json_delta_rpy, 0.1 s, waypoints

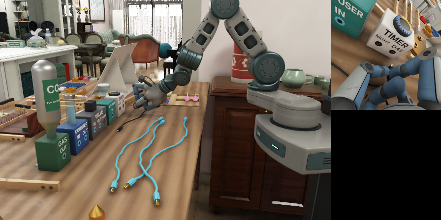R 564 -367 35, 67 -45 -59, -58 -82 -3, 6, tips 0 -2 153, 21 0 125, 0 23 163, 23 0 99. Base. Camera 616 820 380, -14 -95 -29, -99 15 0

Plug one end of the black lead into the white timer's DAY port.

{"arm": {"position": {"x": 9.2, "y": 0.6, "z": -0.1}, "rotation": {"roll": -0.1, "pitch": -0.1, "yaw": 0.1}, "grip": 0.00, "thumb": {"thumb_x": 0.0, "thumb_y": 7.1, "thumb_z": -4.5}, "index": {"index_x": 0.2, "index_y": 0.0, "index_z": 0.3}, "middle": {"middle_x": 0.0, "middle_y": -14.7, "middle_z": -5.7}, "ring": {"ring_x": 0.3, "ring_y": 0.0, "ring_z": -0.7}}}
